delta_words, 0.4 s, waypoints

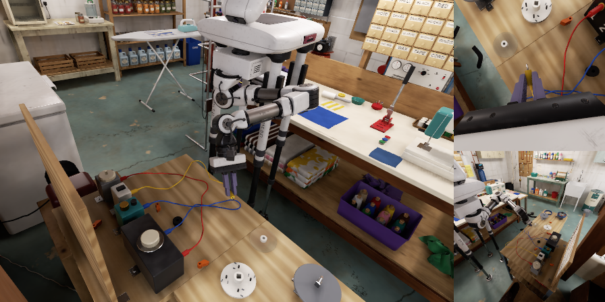R 65 597 616, 18 87 -47, -93 0 -36, 12. Base. Camera 710, 5 58 82, 100 -9 0

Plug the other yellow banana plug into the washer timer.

R left 64 down 2 near 13 tipnear 1 cw 26 close 12 B500500500
